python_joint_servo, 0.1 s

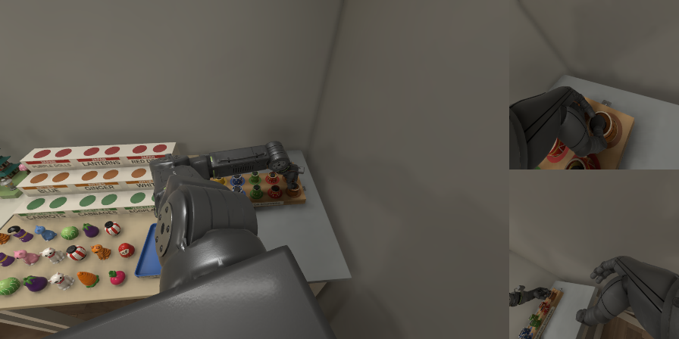R joints -4 50 -47 137 15 -18 111, 309 -3 148, -8 99 -14, 97 4 -25, 55, tips 12 6 104, 20 73 106, 6 73 105, -9 34 55, -18 32 50. L joints -33 58 24 108 47 -57 55, 396 492 63, 7 -27 -96, -75 -65 13, 10, tips 14 -23 91, 15 -53 92, 6 -38 53, -8 -35 47, -18 -35 42. Torso joints 752. Base. Head 69 44. Camera 80 78 626, 26 67 -69, 93 -36 0
right.servo_j([-0.078, 0.880, -0.815, 2.383, 0.259, -0.312, 1.932])
right.gripper.move(0.055)
right.move_thumb(0.012, 0.006, 0.104)
right.move_index(0.020, 0.073, 0.106)
right.move_middle(0.006, 0.073, 0.105)
right.move_ring(-0.009, 0.034, 0.055)
right.move_little(-0.018, 0.032, 0.050)
left.servo_j([-0.576, 1.020, 0.427, 1.891, 0.825, -0.997, 0.955])
left.gripper.move(0.010)
left.move_thumb(0.014, -0.023, 0.091)
left.move_index(0.015, -0.053, 0.092)
left.move_middle(0.006, -0.038, 0.053)
left.move_ring(-0.008, -0.035, 0.047)
left.move_little(-0.018, -0.035, 0.042)
torso.move(0.752)
base.move(0.000, 0.000, 0.000)
head.move(1.207, 0.765)

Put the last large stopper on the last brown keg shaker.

right.move_thumb(0.012, 0.005, 0.104)
right.move_middle(0.005, 0.072, 0.105)
left.servo_j([-0.573, 1.018, 0.420, 1.891, 0.820, -0.995, 0.957])
left.gripper.move(0.000)
left.move_thumb(0.014, -0.029, 0.088)
left.move_index(0.016, -0.045, 0.089)
left.move_ring(-0.008, -0.035, 0.048)
